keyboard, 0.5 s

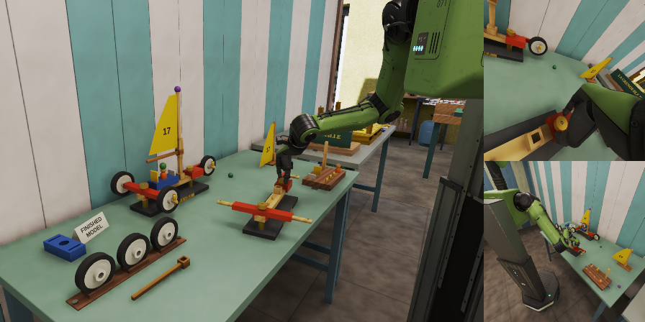R 154 388 1036, 0 100 -1, -27 1 96, 21, tips 15 22 124, 15 72 125, 7 43 74, -10 40 66. Base. Camera 493, 1 31 95, 100 -3 0

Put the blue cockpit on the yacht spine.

> a25 r42 w41 i6 e12 j3
